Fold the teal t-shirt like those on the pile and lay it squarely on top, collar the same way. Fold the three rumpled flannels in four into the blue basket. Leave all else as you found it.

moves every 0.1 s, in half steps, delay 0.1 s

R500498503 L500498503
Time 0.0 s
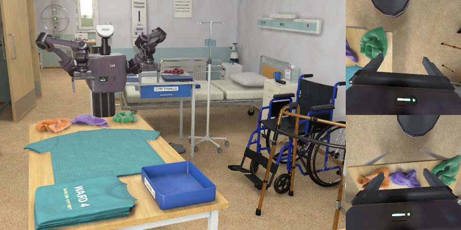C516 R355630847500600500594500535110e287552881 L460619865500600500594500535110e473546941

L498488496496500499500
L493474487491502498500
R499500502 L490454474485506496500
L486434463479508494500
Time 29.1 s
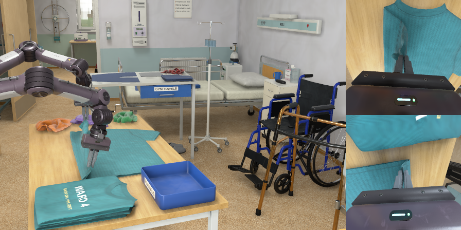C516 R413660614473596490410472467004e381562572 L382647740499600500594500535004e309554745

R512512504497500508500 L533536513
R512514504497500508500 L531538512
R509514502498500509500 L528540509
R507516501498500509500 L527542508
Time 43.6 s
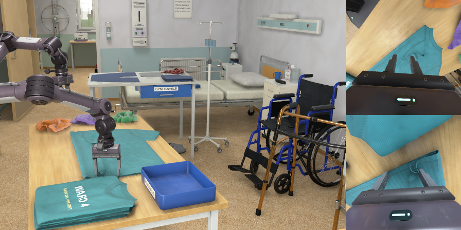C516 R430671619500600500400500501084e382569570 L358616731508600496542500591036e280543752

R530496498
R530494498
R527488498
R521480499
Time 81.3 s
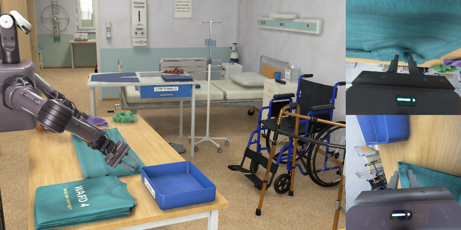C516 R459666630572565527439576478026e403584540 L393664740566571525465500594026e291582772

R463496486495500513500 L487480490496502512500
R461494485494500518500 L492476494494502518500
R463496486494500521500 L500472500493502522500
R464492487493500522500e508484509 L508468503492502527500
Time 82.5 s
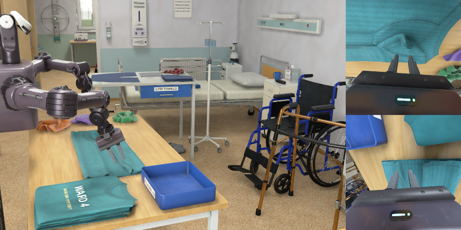C516 R442656624530595511410532472026e409574545 L398647741524597508472499596026e320572774

R493466499495504519500e514464524 L506486502496502515500e535476492
R494480501497502510500e509478517 L502492501
R496492499 L500496500
hold
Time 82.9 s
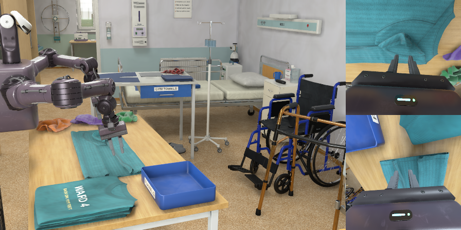C516 R441649623516598506405518474026e411567549 L400644742513599504473500596026e326567773

hold
L503512502499502502509e510494497
L508526506498502506500e523486493
L513540510498500509500e533482490
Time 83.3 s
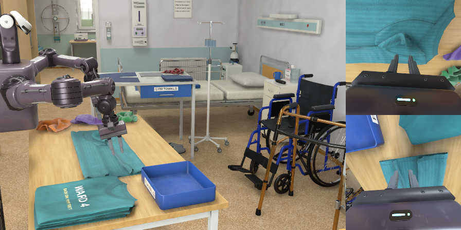C516 R440649623517598506405518474026e411567549 L400645742513599503474500596026e327566773

L516550512498500509500e543492488
L514556511499502512500e547504489
L513556510497502513500
L513556510497502510500
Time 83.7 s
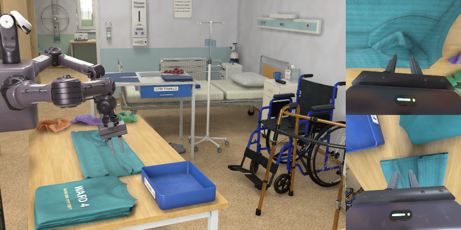C516 R441649623517598506405518474026e411567549 L403656744505600502475499597035e335565770

L508556509
L505546507
L502532504
L502516501500500500500
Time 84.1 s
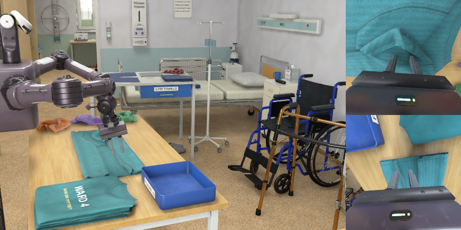C516 R441649623516598506405518474026e411567549 L406668746500600500475500597035e342569769

hold
hold
hold
hold
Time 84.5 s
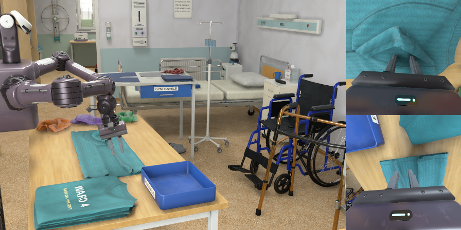C516 R441649623517598506405518474026e411567549 L406670747500600500475500597035e343570769

hold
hold
L497496500
hold
L498498499
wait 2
L488498496500500500539
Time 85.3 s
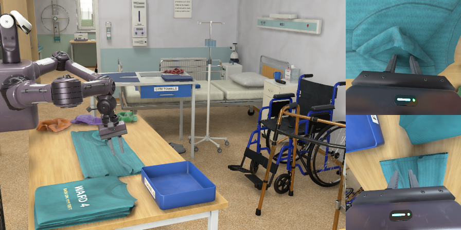C516 R441649623517598506405518474026e411567549 L406670747500600500475500597035e343570769

L478498493
L469498488
L460498484
L457498484
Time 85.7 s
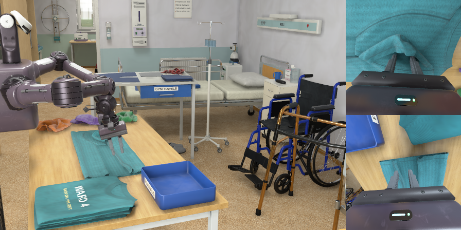C516 R441649623517598506405518474026e411567549 L401670745500600500475500597045e340570770

L455500485
L457500484
L455500483
L457498484
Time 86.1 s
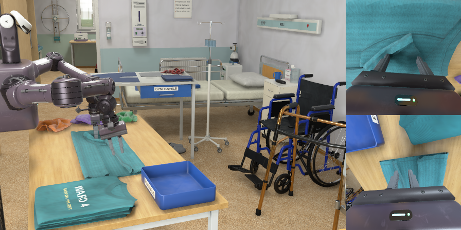C516 R441649623517598506405518474026e411567549 L392670741500600500475500597074e333571772

L455498485
L455498485
L457500484
L457500484
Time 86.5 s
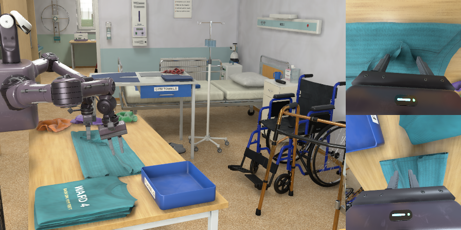C516 R441649623517598506405518474026e411567549 L382670738500600500475500597074e326573774

L455500485
L455498485
L457498484
L457496484e473498502
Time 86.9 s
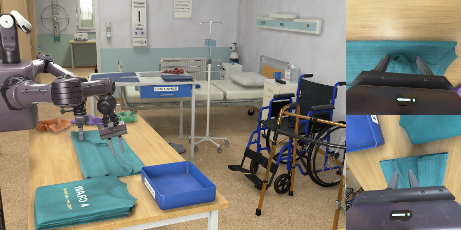C516 R441649623517598506405518474026e411567549 L373670735500600500475500597074e318574775

L458494485
L467484487499502502500
L477472487499504504500
L489462489499506504500
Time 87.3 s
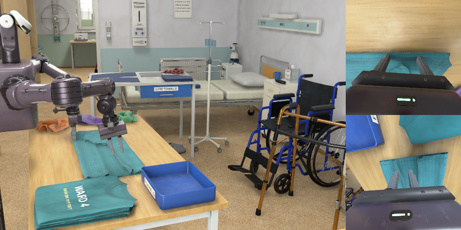C516 R441649623517598506405518474026e411567549 L365667732499600500476500597074e312574775

L497458490499506504500
L500456490499506504500
L503458490
L502466491500504503500
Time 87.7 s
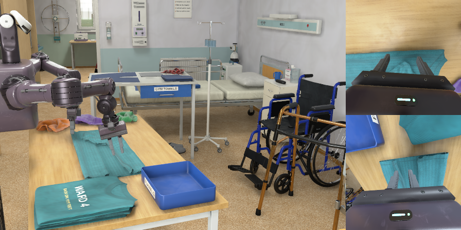C516 R441649623516598506405518474026e411567550 L365658730496600499481500598074e312572775

L499474494e511480499
L498486496e507484498
hold
hold
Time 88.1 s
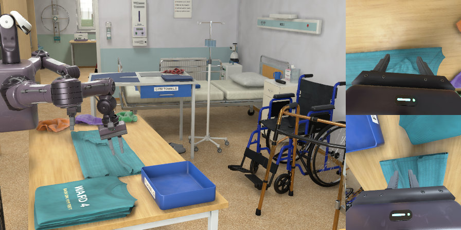C516 R441649623517598506405518474026e411567549 L365654729495600500482499598074e314569774

hold
hold
hold
L498500499
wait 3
B499497495
B497488481
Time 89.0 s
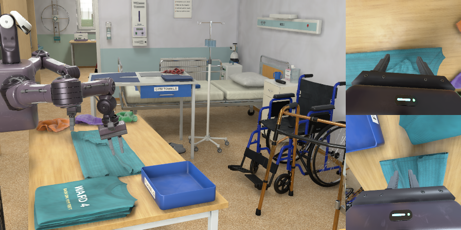C516 R441649623517598506405518474026e411567549 L365654729495600500482499598074e314569774

B494478463
B492471452
B492470451
B494475460
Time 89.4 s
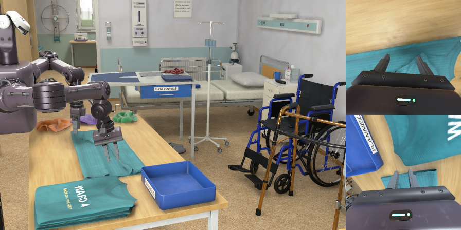C516 R438649599517598504403518486026e402567532 L376654712495600500494499600074e328569765

B497487478
L497504513497500500500
hold
hold
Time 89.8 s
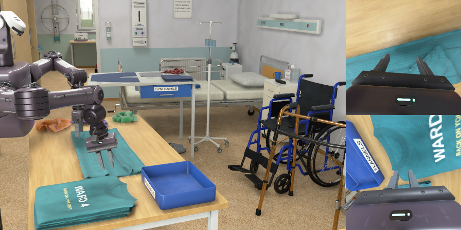C516 R436649586517598504402518491026e395567519 L380654703495600500500500600074e338569757

hold
hold
hold
hold
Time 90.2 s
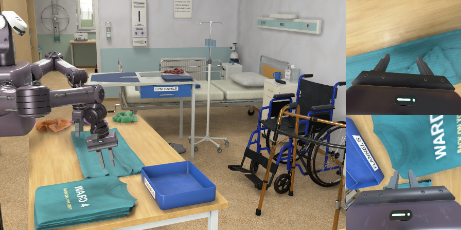C516 R436649587517598503402518491026e395567519 L380654704495600500500500600074e338569758

hold
hold
R497498500500500500517 L500498500500502500469
R494496501499494502500 L507494495500508500500
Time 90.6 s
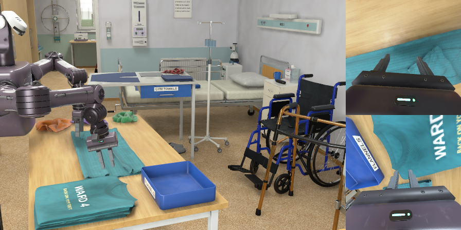C516 R436649587517598503402518491026e395567519 L380654704495600500500500600074e338569757

R489494504499488502500e505486507 L515490491500516500500e521482493
R484492510498484503500e504476511 L524484489500526497500e529472489
R482490514496480505500e507472513 L531480486500532497500e534470486
R479490514498476506500e506472515 L534482483498534499500e538472484
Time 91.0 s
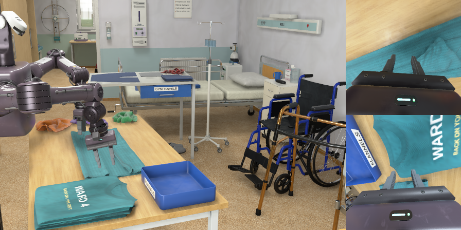C516 R434647589515599503403515481043e395564520 L385651702496600501515500599043e341566756

R479490514498474506500e507478513 L536482480498536499500e540468481
R480492512496476505500e508478516 L536482480500536497500e539464477
R480492512496476505500e508474519 L536484477500536497500e537468476
R480492512498476506500e508480516 L536486477498536499500e537474476
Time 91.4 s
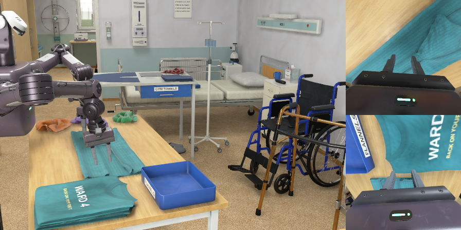C516 R430646592510599503408511463043e396558523 L393648698497600501541500591043e350558752

R482492514498476506500e510486516 L536486477498536499500e536482477
R483494512496476505500 L537488476500536497500e539488477
R483496512496476505500 L537490473498536499500e537486476
R485496513498476506500 L537492473498536499500e537484473
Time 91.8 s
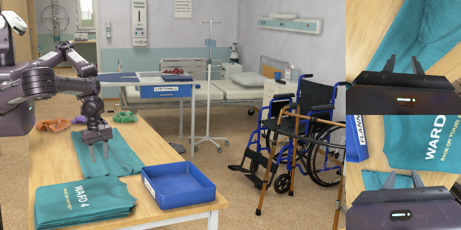C516 R427644595506600502416506446043e398555526 L402645692498600501565501576043e357554747

R485496513498476506500 L537492473500536497500
R485498513496476505500 L538494471500536497500
R485498513496478505500 L538496471498536499500
R487498513498478503500 L535498472498536499500
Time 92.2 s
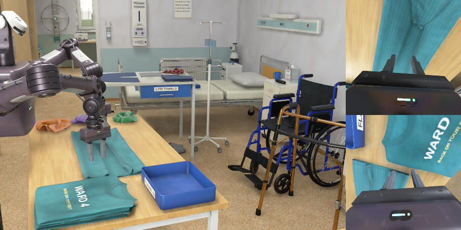C516 R424644598501600500427501431043e400553530 L411644686499600501583500555043e365551741

R489500511500478500500 L533500470498536499500
R489500511502478501500 L536500467498536499500
R489500511502478501500 L537500466500534500500e537490456
R490502513500478500500 L538502464501534498500e538490451
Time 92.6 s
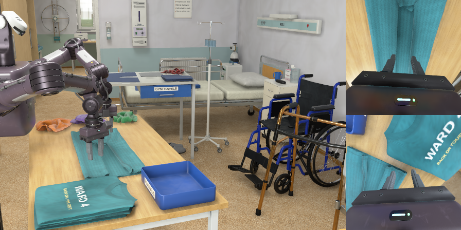C516 R422644600500600500440500420043e401552533 L419644679499600500595501530043e373550734

R490502513500478500500 L541502461500536497500e537494453
R489504511500478500500 L541504461498536499500e539506454
R490504510500478500500 L541504461500536500500e538510451
R491504511500478500500 L539504460500536500500
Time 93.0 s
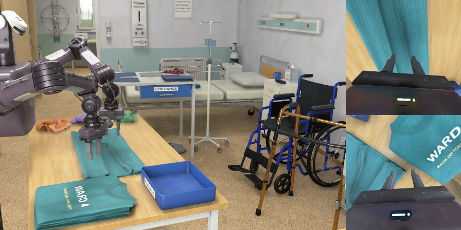C516 R420645603500600500454500411043e403552535 L428645671500600500600500503043e381548724

R490504513501478498500 L539504460498536499500
R490504513501478498500 L536504460498536499500
R491504511500478500500 L536504460501536498500
R491506511500478500500 L535506462501536498500
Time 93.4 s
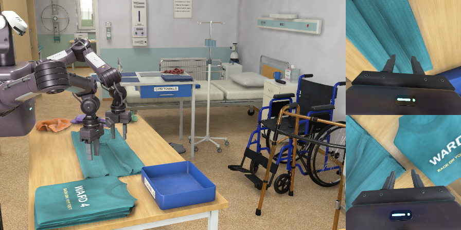C516 R418646605500600500470500405043e404552537 L437646662499600500597500475043e387549713

R491506511500478500500e506494518 L533506465498536499500
R491506511500478500500 L527506468498536499500
R493506512500478500500 L526506470500536500500
R493508512500476500500 L525506469500536500500
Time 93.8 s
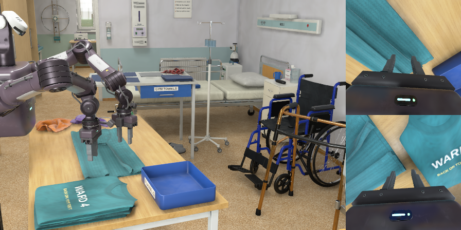C516 R417648608500600500487500401043e405551540 L445648654500600500586500449043e392550702

R492510514500476500500 L523510467500534500500
R491514518500476500500 L526514460498534499500
R493520522500476500500 L530520455500536497500
R493524522500474500500e519518525 L532524456500536497500
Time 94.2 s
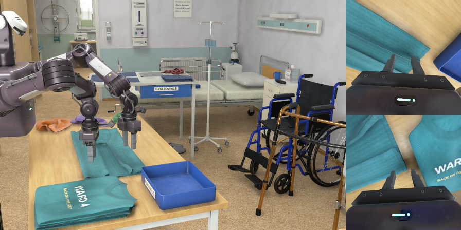C516 R416651611499600500506500400043e407551543 L451651645499600500569500428043e394552690

R493528522501474498500 L528528458500536500500e514550437
R496530522501474498500 L523530464500536500500e512556446
R498530522500474500500 L517532472500534500500e506546454
R499526517500478500500 L509526482498528499500e503536464
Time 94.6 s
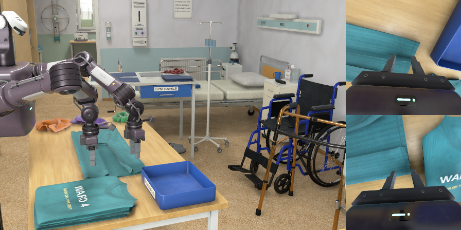C516 R415658616500600500526500403043e411554549 L458658636499600500546501411043e397561677

R499520512500486500500 L503518490498520499500e502526478
R498510506500494500500 L500508497501510498500e501518488
hold
hold
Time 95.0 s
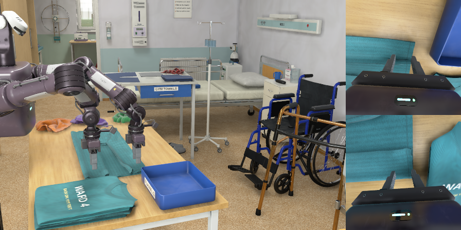C516 R415662618499600500534501406043e413556553 L459661634500600500535500406043e397566672

L496498502500500500500
hold
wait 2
L495500506
hold
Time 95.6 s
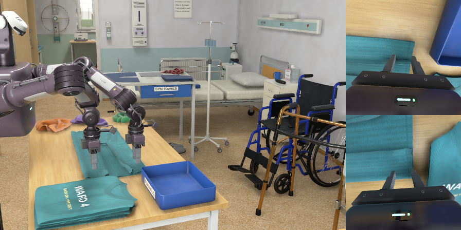C516 R415661618499600500534501406043e413556553 L459661633500600500535500406043e397566672

L495498503
hold
hold
hold
R496504502 L496504502
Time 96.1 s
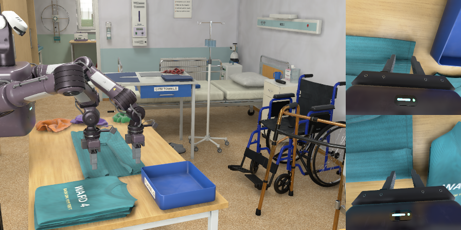C516 R415661618499600500534501406043e413556553 L459661634500600500535500406043e397566673

R496510502 L495512503
R499518502 L495518503
R499524502 L498522503e504530495
R498526503 L498526503e505534497
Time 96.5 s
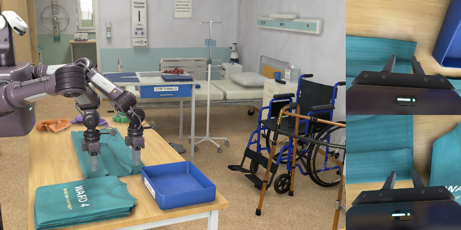C516 R415665618499600500534501406043e413558553 L459665634500600500535501406043e398568673

R498526503 L496526502e503532492
R496524502 L496524502e502530491
R497524500 L496524502e500530490
R499518502 L496518502e500524490
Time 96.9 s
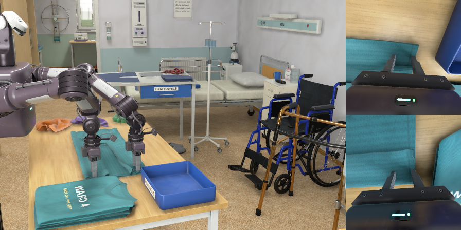C516 R415671618499600500534501406043e415561555 L459671634500600500535501406043e398574672

R499512502 L496512502
R496508502 L496508502
hold
R499504502500498500500
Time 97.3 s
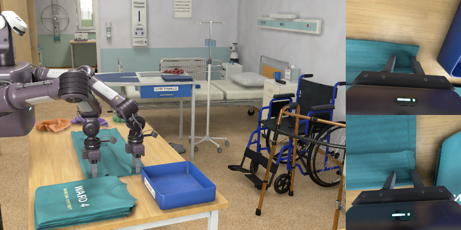C516 R415673618500600500534500406043e415563556 L459673634500600500535500406043e398576672

hold
hold
R496504505500500500490 L495504506500500500490
R497504508500500500490 L493504509500500500490
R494504511502500501490 L493504512500500500490
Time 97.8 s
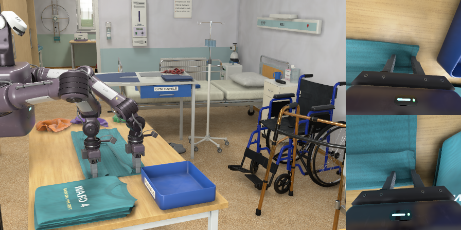C516 R415673618500600500535500406043e415563557 L459673634500600500535500406043e398576672

R493502512 L492504514
R493502512 L492504514502500501490
R494504511500500500490 L492504514502500501490
R494504511500500500490 L493504512502500501490
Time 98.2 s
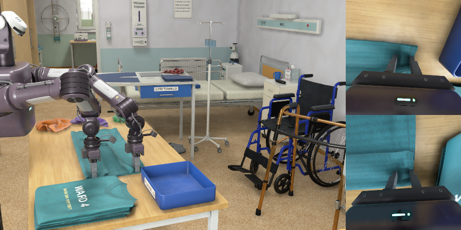C516 R414673620500600500535500406033e416563558 L458673636500600500534500406034e399575675

R494502511500500500490 L493504512
R495502506502500501490
L494504508500498500490
R497504500500500500490 L493504505500498500490
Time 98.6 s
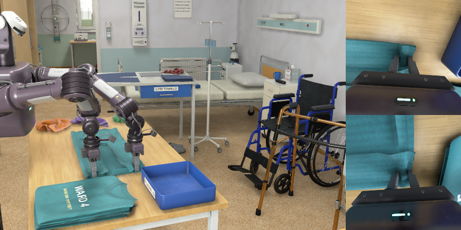C516 R414673622500600500535500406024e416563559 L458673637500600500534500406024e399575676

R497504500500500500490 L495504503502500501490
R497502500500500500490
R497504500500500500492 L495504503500500500492
R497504500500500500492 L495504503500500500492
